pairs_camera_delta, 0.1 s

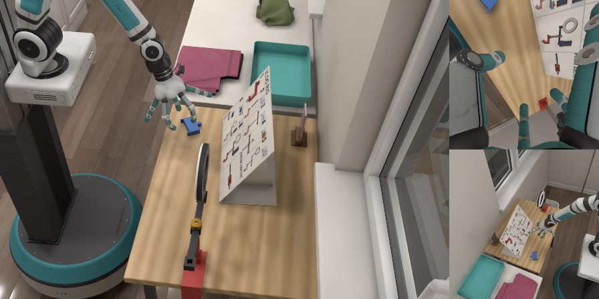R -144 -111 1537, 28 77 57, 22 53 -82, 99, tips 0 -58 147, 114 -37 128, 33 46 146, -33 46 147, -112 -37 130. Base. Camera 2045, 4 -69 -72

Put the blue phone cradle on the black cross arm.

position x=+3 y=-9 z=+50 rotation rx=+4.8 ry=-2.7 rz=+9.2 grip=+1 thumb thumb_x=+0 thumb_y=+0 thumb_z=+0 index index_x=-1 index_y=+0 index_z=+1 middle middle_x=+1 middle_y=+1 middle_z=+0 ring ring_x=+0 ring_y=+1 ring_z=+0 little little_x=-1 little_y=-1 little_z=-1
